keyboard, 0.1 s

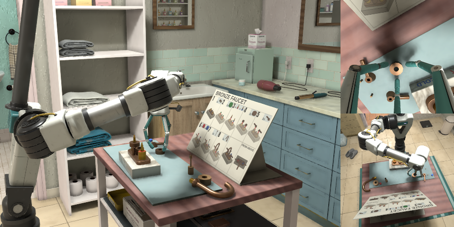R -46 541 1556, 0 100 0, -55 0 -83, 54, tips 0 -34 199, 29 17 199, -29 17 199. Base. Camera 581, 0 25 97, 100 1 0

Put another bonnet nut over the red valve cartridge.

> f1 w2 q1
